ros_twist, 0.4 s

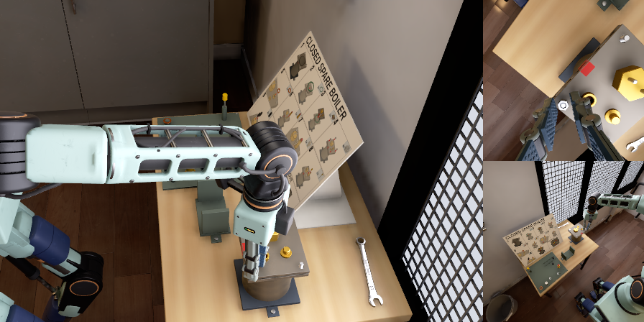R 560 -183 939, 0 -1 -100, 48 88 -1, 22. Base. Camera 458 -718 1735, 8 71 -70, 100 -7 5

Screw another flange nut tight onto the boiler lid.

twist: {linear: {x: 0.000, y: 0.000, z: 0.001}, angular: {x: 0.00, y: 0.00, z: 0.16}}
gripper: {position: 0.022}
cmd_vel: {linear: {x: 0.000, y: 0.000}, angular: {z: 0.000}}
